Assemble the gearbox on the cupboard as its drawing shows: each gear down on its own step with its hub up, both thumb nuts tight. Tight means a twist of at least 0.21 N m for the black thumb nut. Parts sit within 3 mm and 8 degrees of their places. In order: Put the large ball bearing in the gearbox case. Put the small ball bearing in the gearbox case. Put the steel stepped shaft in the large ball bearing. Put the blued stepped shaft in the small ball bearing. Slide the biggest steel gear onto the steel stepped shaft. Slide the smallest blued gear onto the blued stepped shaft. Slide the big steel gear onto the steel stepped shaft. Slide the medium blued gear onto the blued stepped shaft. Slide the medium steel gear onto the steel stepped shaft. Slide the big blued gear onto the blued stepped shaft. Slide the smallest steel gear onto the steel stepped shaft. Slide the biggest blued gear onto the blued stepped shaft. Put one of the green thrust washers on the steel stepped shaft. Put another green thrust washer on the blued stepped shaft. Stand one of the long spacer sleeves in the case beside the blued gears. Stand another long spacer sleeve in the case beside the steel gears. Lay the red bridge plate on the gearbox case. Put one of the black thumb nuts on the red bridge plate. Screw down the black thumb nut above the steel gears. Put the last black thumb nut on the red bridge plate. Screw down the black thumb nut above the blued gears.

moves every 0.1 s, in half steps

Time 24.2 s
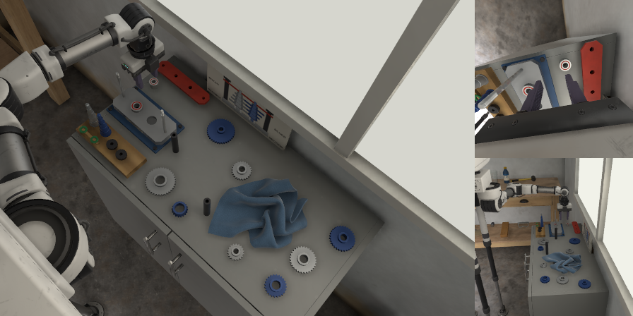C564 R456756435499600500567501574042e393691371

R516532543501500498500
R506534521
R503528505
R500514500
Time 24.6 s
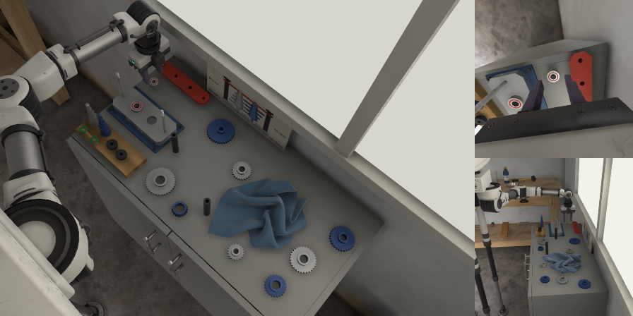C564 R458762441500600500567500574042e398694373

R500504500
hold
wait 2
R499512502
R497526500
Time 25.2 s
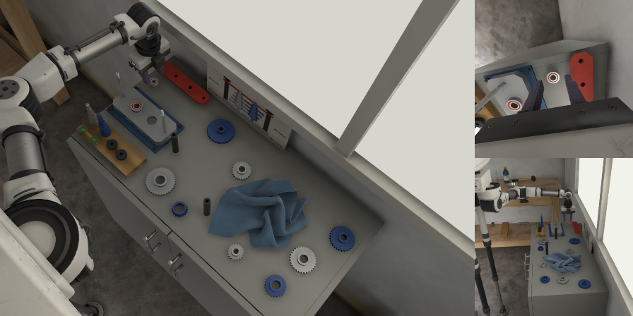C564 R458763441500600500567500574042e398695373

R498532499
R500530500
R499518502
hold
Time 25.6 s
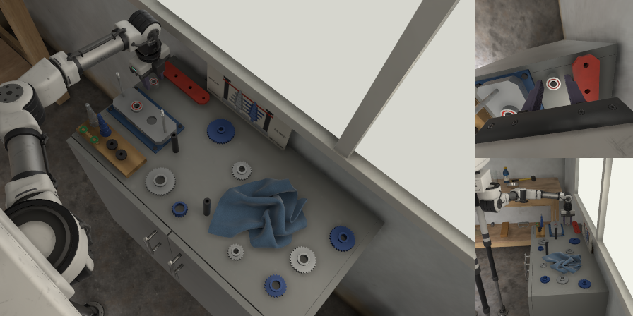C564 R458769441500600500567500574042e399698373

hold
R500500500500500500460
R500500500500500500460
R500500500500500500460
R500500500500500500462
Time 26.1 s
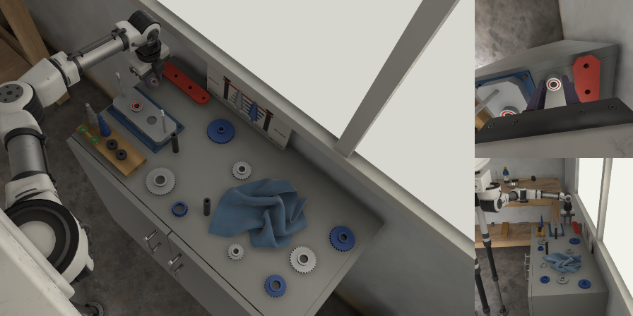C564 R458769441500600500567500574027e399698373

hold
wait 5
R501490498
R501480496e494486498
R500468482e483476496
